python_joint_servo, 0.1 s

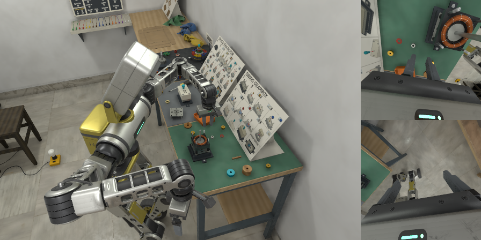R joints -19 128 34 105 -54 89 -147, 380 -309 292, 0 0 -100, 0 -100 0, 110. L joints 90 75 -88 126 -88 92 -9, 343 295 119, -1 -1 -100, -86 -51 1, 27. Torso joints 388. Base. Camera 513 -693 1055, -23 71 -67, 96 26 -5
right.servo_j([-0.336, 2.228, 0.593, 1.841, -0.934, 1.555, -2.569])
right.gripper.move(0.110)
left.servo_j([1.569, 1.314, -1.534, 2.190, -1.540, 1.600, -0.163])
left.gripper.move(0.027)
torso.move(0.388)
base.move(0.000, 0.000, 0.000)

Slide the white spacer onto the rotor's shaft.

right.servo_j([-0.336, 2.227, 0.592, 1.844, -0.936, 1.554, -2.568])
left.servo_j([1.547, 1.288, -1.621, 2.093, -1.607, 1.513, -0.235])
